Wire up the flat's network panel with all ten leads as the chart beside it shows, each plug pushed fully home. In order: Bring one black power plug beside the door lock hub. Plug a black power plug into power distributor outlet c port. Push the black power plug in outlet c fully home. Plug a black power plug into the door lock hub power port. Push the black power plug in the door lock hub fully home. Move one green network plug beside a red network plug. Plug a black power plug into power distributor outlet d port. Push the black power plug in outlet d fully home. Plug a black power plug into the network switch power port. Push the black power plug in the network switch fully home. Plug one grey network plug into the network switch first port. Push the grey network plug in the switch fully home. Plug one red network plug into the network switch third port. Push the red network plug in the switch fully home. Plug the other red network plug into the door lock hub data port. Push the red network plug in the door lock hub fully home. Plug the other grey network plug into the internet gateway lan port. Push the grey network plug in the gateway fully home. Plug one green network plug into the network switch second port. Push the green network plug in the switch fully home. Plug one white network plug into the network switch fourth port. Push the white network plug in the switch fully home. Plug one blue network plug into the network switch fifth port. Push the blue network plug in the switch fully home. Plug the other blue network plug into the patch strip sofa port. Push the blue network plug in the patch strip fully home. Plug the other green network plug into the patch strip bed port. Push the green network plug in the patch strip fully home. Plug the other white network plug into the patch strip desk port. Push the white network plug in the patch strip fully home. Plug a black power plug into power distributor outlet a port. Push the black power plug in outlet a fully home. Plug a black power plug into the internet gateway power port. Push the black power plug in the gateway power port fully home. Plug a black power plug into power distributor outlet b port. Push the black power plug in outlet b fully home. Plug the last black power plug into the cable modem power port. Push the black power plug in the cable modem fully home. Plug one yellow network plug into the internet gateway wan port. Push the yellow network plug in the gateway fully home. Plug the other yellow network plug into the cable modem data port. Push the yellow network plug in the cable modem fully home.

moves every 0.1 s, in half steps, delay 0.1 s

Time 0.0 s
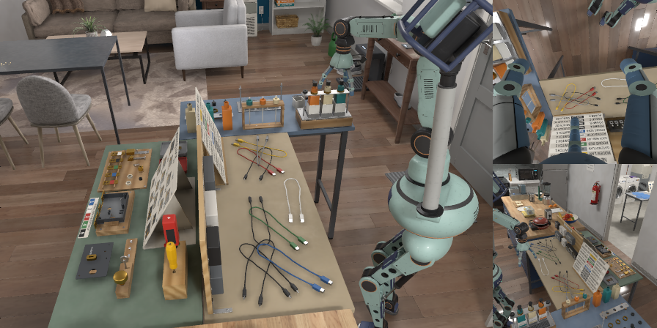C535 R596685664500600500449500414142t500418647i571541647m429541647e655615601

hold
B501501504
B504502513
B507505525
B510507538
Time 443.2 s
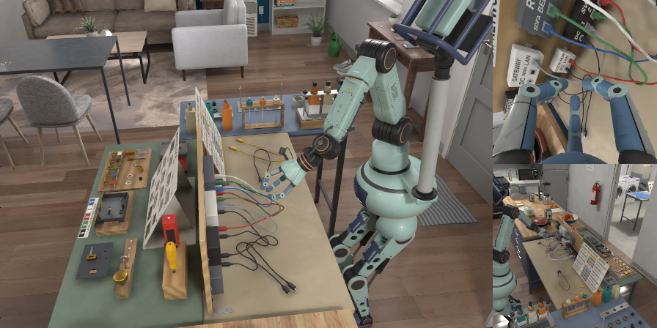C535 R514723533425566495566575505026t500479646i518511647m482511646e605622583

R502502486500498500500
R507504473500494500500
R513508458502480498500
R517512446505466497500
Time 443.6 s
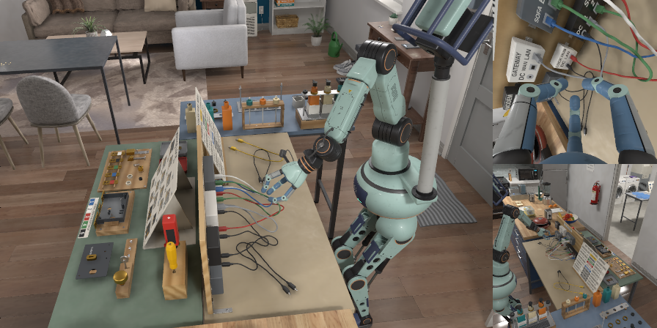C535 R516724527426567490566574510026t500479646i518511647m482511646e605623581

R519514446509454497500
R519518448511444496500
R518520452506442489500
R516520454497444483500
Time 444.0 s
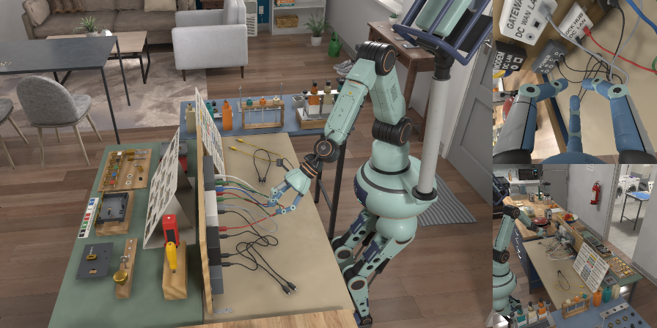C535 R521728515438571468560570539026t500479646i518511647m482511647e603624581

R514520456488448476500
R511520457485452469500
R507516459492450478500
R507518461499442492500
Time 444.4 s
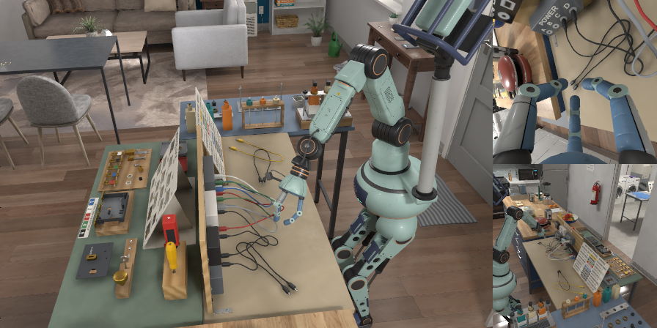C535 R524732506465576446556564554026t500479646i518511647m482511646e598626581

R506520465504440501500
R504520464508440503500
R504522464507440505500
R502524464507440507500
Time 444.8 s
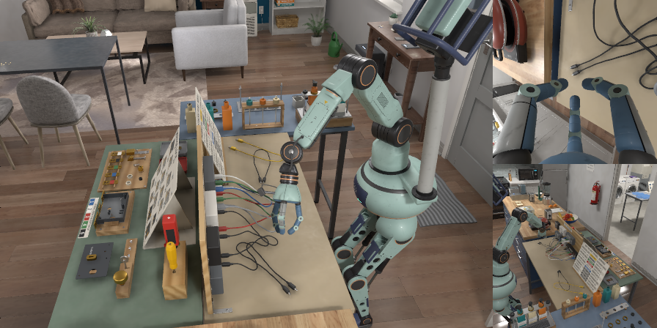C535 R526737496494580440521560577026t500479646i518511647m482511647e586636576

R502524464509440508500
R502526464509440508500
R502530462509440510500
R502532462510442510500
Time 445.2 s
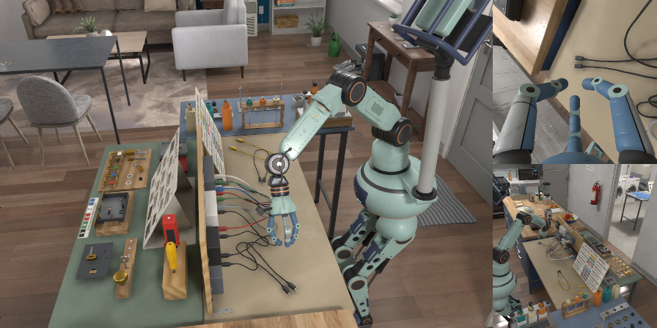C535 R527743488515584448479554581026t500479646i518511647m482511646e578648567

R502536462512444510500
R505542460512444510500
R506548463509458508500
R505548470505474505500
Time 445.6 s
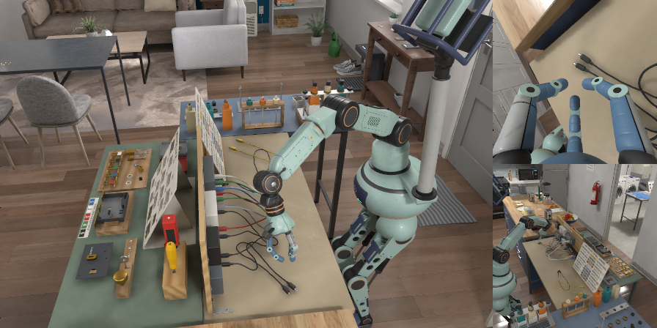C535 R529752480527589464445545571026t500479646i518511647m482511647e573665556

R505538483504486503500
R504526489
R501514494
hold
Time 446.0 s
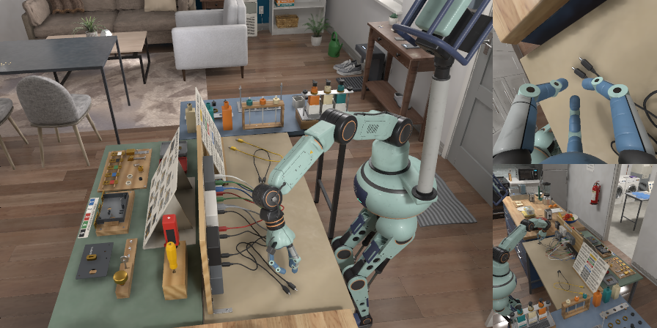C535 R529759478529590467440543568026t500479646i518511647m482511647e572671552

hold
hold
R508512491
R515526482
R518536481
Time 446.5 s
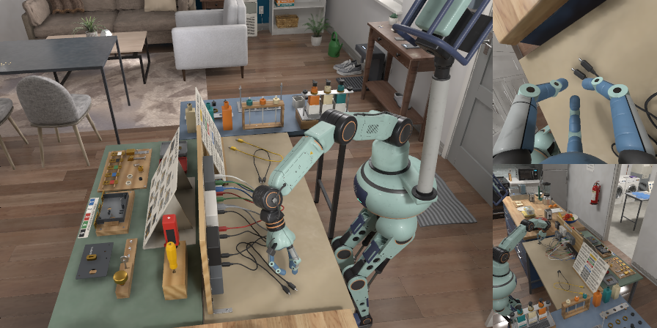C535 R530760477528590467441543568026t500479646i518511647m482511646e572672552

R515536484
R510534490
R505526493
R503518496
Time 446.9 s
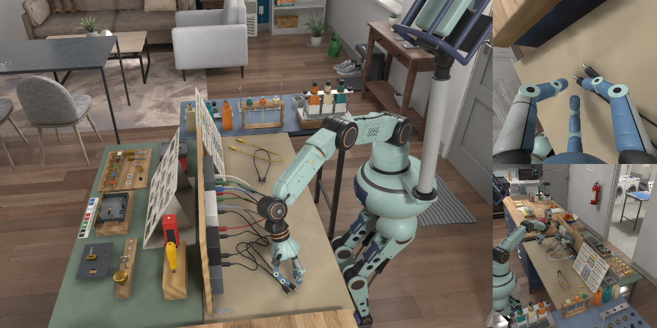C535 R533768474529590467441543568026t500479646i518511647m482511646e573677549

R502514500
R502508502
R502508502500502498500i502501501
R505508505
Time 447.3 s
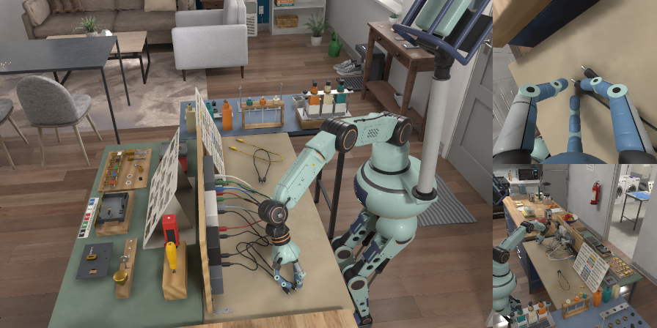C535 R534770473528590467440543568025t500479646i517509646m482511647e573677549

R511508508500500500500i503503502
R514506511i503504502
R516504515i503504502
R516504515i502504501
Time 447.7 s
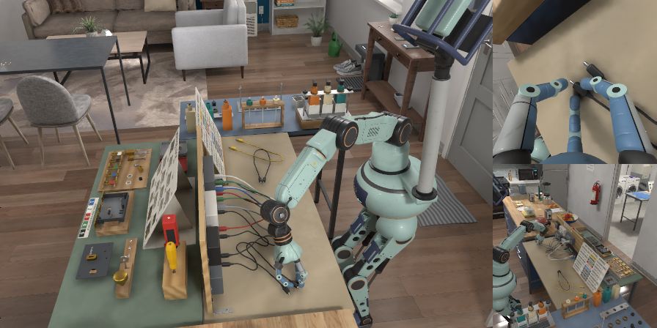C535 R536772475528590467441544568026t500479646i519509647m482511646e573673550

R514502513
R511500508
R505500505i500503500
R500490500
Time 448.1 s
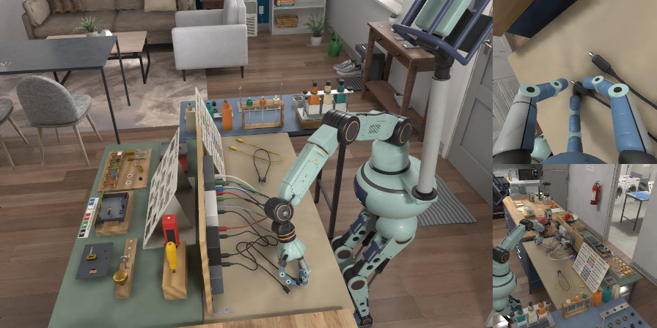C535 R539772478528590467441544568027t500479646i520511647m482510646e574670551

R496478497500500498500i499502500
R489476494495502495500i499499500
R479484492488506490500
R467492492480508484500
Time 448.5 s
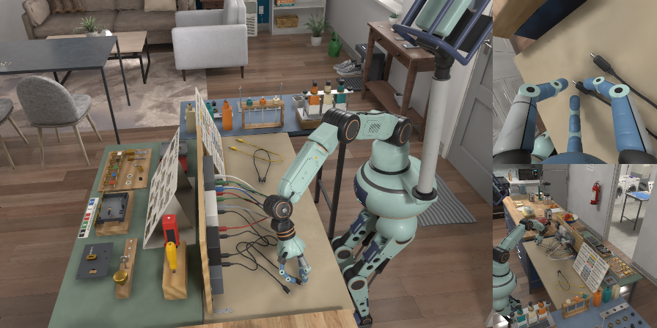C535 R537768477530588464443547567027t500479646i519512647m482510646e573671552

R457498491475512481500i499499499
R455502490475512481500
R457504493475510481500i500499500
R464506496480510486500
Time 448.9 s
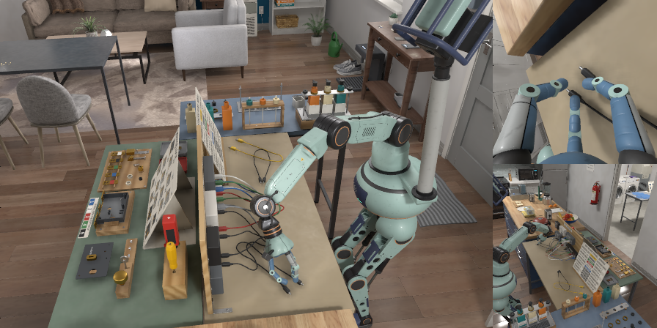C535 R528767474538576447456565562026t500479646i518511646m482511646e565682556

R474506498486508489500
R488502498
hold
R500500500498500500500
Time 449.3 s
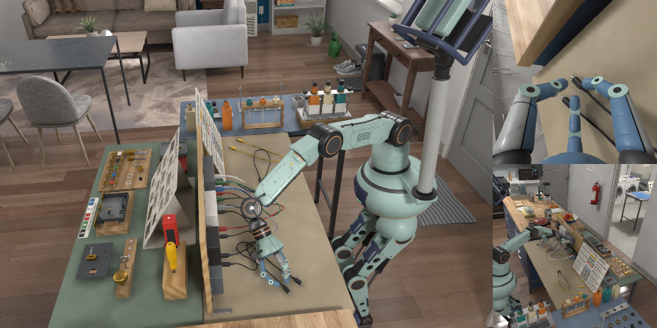C535 R524768474540569439463573558027t500479646i519511647m482511646e563687557

R500500500
hold
Rt500501500i498499499m501500500
R505508495i499500500
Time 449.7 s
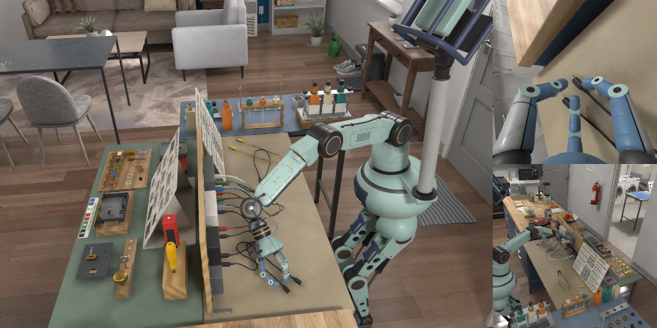C535 R524767473540568439463573557027t500479646i519511647m482511646e563687557

R508516489
R508520487500498500500
R508520489
R507518493t500499500
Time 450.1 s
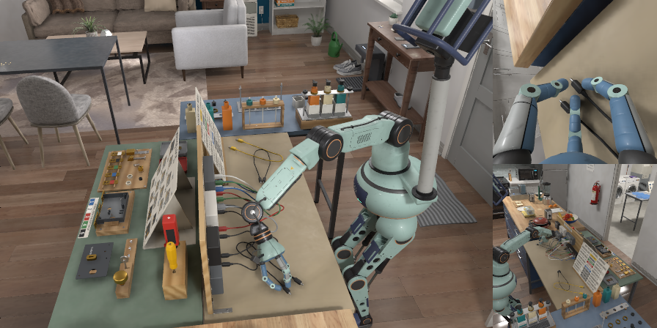C535 R525771471541568439462573557025t500480646i518511647m483510646e563689556

R503512494
hold
Rm499502501
Rt500505500i496500501m503500501
hold
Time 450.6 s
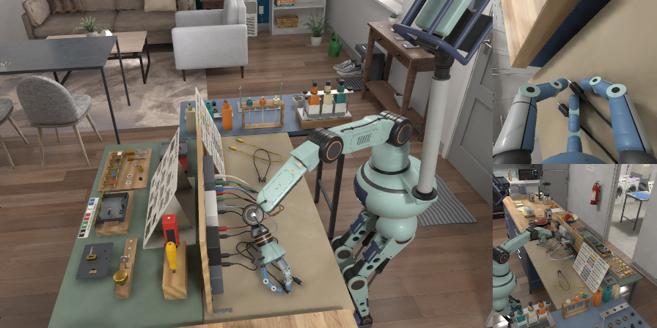C535 R526772471540568439462573557023t500479646i517508646m483508646e563691555

Ri496499501m504500501
Rt500505500i495499500m504499500
Ri495499500m505499500
R502504500t500505500i500501500m500502500
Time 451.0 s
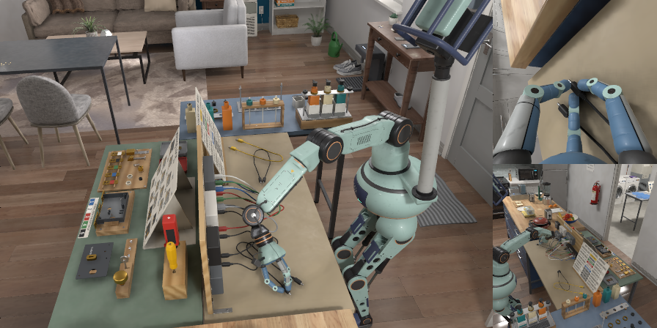C535 R526773471540568439462573557013t500486646i513505647m486506647e563691555

Rt500505500i500502500
Rt500505500
Rt500505500
Rt500502498i494499497m505499498
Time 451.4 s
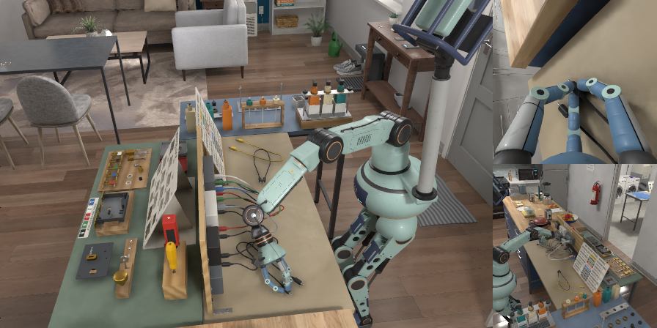C535 R526773470540568439462573557010t500491647i513506647m486506646e563691555

Rt500505496i489495494m510496495
Ri490496496m510496496
Ri491496496
Rt500506497i490496495m510497495
Ri488495494m512496494
Rt500507497i487495493
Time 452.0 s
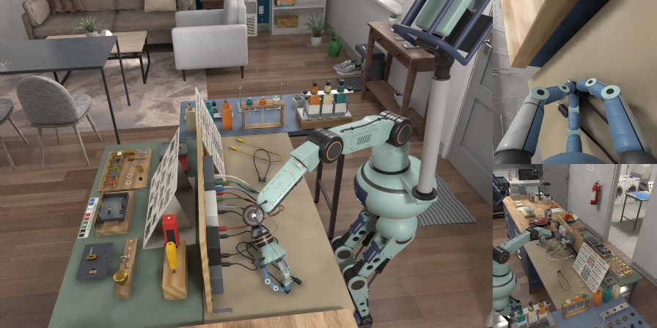C535 R526773471541568439462573557006t500492645i512504646m487505646e563691555

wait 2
R502500500
R502496500
R500490500
R500484500t500505497
R500476500
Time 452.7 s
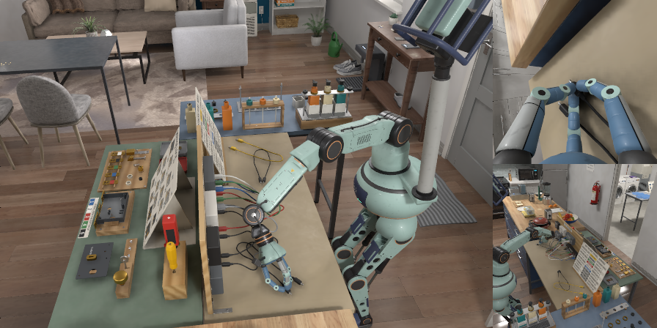C535 R526771471541568439462573557006t500493645i512505646m487505646e564690555

R500470498
R500468500500500502500t500503498i487496494m512497494
R498466500500502502500
R496458499496516497500
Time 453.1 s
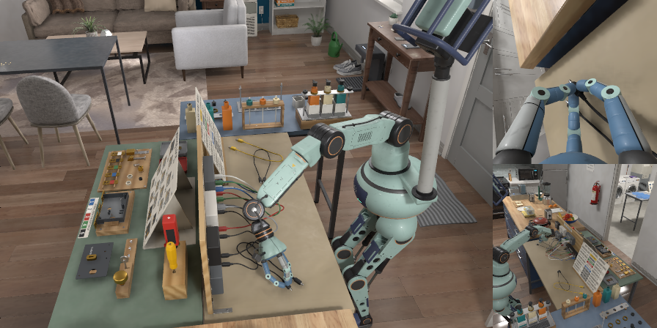C535 R526766471540568439462573557006t500493645i512505646m487505646e564686556

R492452501495532493500
R488456500495546493500
R482468497497554493500t500503499
R478478496499558492500i487497493m513497494
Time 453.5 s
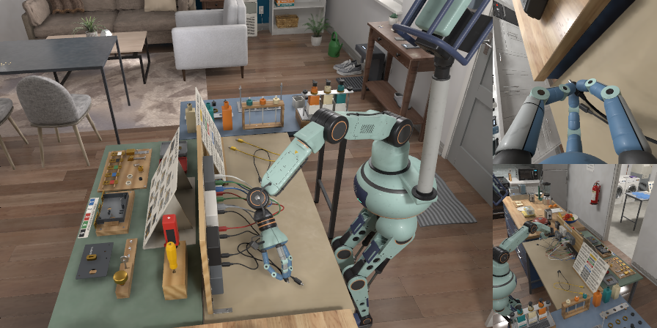C535 R524756470527565429478576561006t500493644i512505646m488505646e567671559

R474486496501560494500
R472490495501560496500
R472492495503560496500m512497494
R473492493505560497500
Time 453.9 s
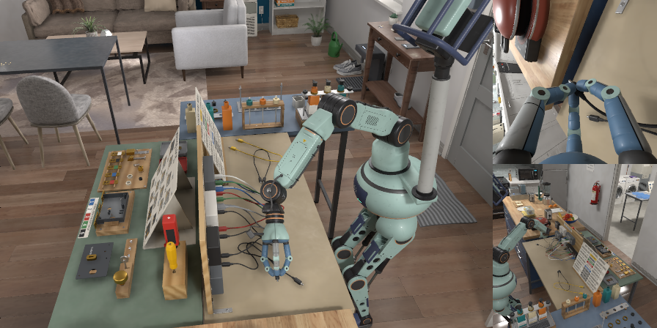C535 R517752469493564424514576563006t500493645i511505646m488505646e575658560

R473492493506558499500
R473492491513556508500m513497494
R473494489519552518500t500502499
R471494489523548522500
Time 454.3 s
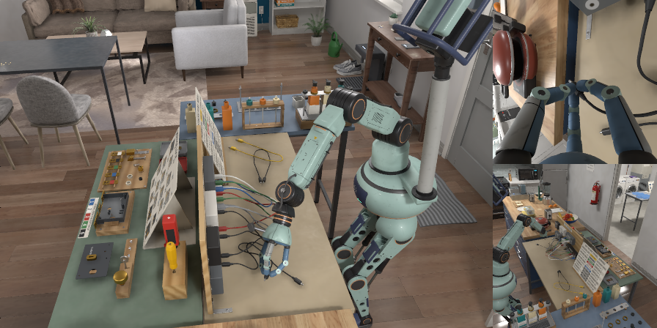C535 R511751468465568435537573557006t500493645i511505646m488505646e580654557

R469496489521550522500
R468498486512554512500i486497493
R468502486499558504500
R465508490494560499500
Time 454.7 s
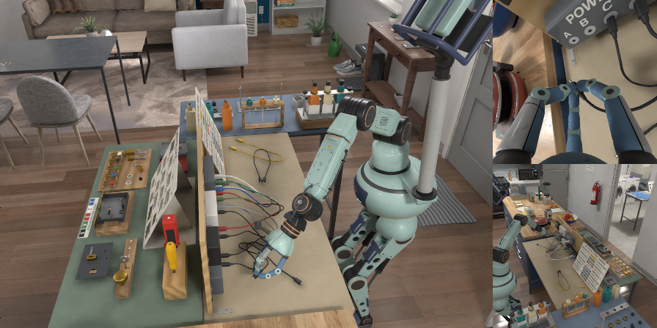C535 R503751467437569464549571551006t500493645i511505646m488505646e585658548

R463510490490558496500
R461516489489552496500
R461520489488542500500
R463522494489526502500
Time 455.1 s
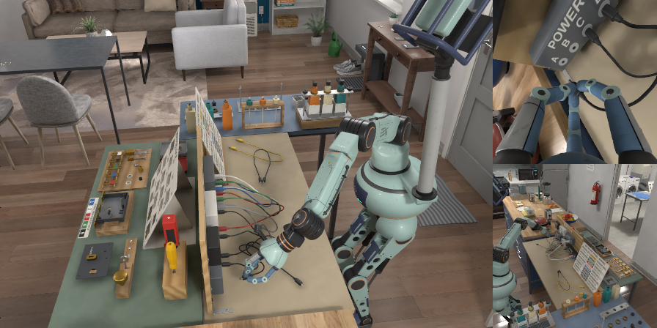C535 R495753466429570489567571521006t500493645i511505646m488505646e585674539

R468520497493512503500t500501499
R476514498495504503500
R484510497497502504500t500501500
R492504499
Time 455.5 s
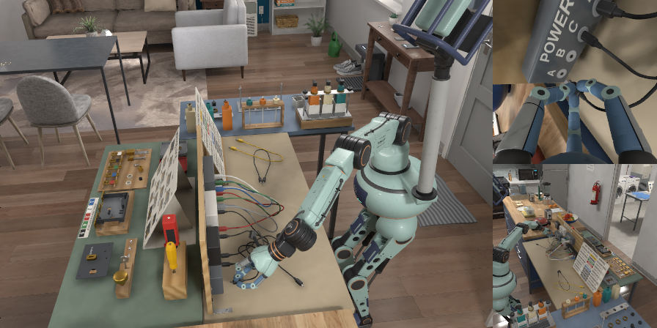C535 R488758466427569494568573507006t500493645i511505646m488505646e582688536

hold
hold
hold
R495496495498502510500i486498493m514498493
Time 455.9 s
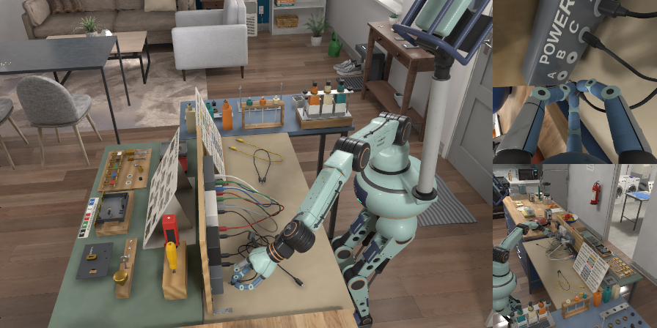C535 R487758466427568494568573507006t500493645i511505646m488505646e582688536

R491494494499504518500
R490496496500502512500
R490498498499500504500
R490500498
